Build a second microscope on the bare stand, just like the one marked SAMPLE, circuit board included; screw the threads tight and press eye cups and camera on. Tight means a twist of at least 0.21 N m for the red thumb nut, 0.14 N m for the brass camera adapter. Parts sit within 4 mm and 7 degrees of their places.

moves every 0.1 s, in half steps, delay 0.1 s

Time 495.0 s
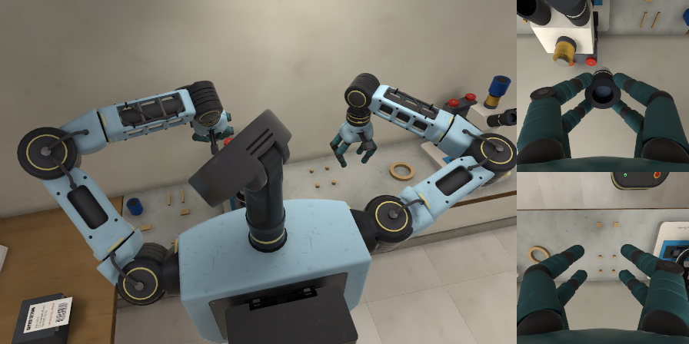C547 R550691437500600500402500481042t518471631i519529631m481529631r481471631e609652391 L456663440490584554402500482021t519519630i519482630m481482630r481518630e397613370

L600496401518500502500i504521491m504521491r504479492e568452488
L598506402518502502500i504521491m504521491r504479491e578454491
L591520413515502501500i504521491m504521491r504479491e581460495
L581534425513502500500i504521491m504521491r504479491e584470501
L566548452509502501500i504521491m504521491r504479491e578482509
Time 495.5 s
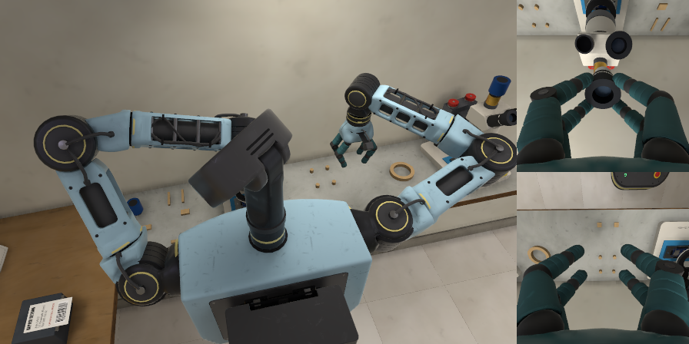C547 R550691437500600500402500481042t518471631i519529631m481529631r481471631e609652391 L478663420488574566402500482021t519519630i519482630m481482630r481518630e411603367

L549558478506500500500i504521491m504521491r504479491e571492519
L527564505504500500500i504521491m504521491r504479491e557502526
L513564523504500500500i504521491m504521491r504479491e543510529
L502552527504502500500i504521491m504521491r504479491e526512524
L498536522i504521491m504521491r504479491e515510518
